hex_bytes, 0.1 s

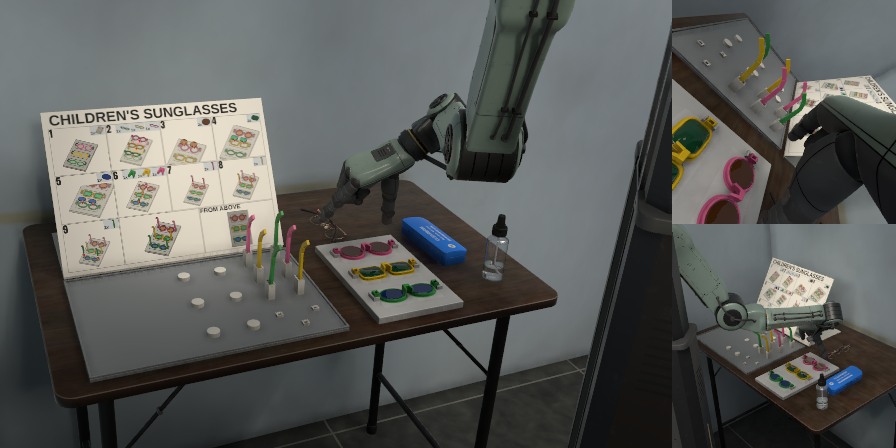R 76 636 1373, -23 95 19, -92 -15 -36, 82, tips 20 -13 148, 19 125 148, 8 53 89, -13 48 79. Base. Camera 722, 3 43 90, 100 -6 0

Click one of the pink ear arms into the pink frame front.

7D581F78280080080050C7FD81780B80179781B800800800800800800800800800
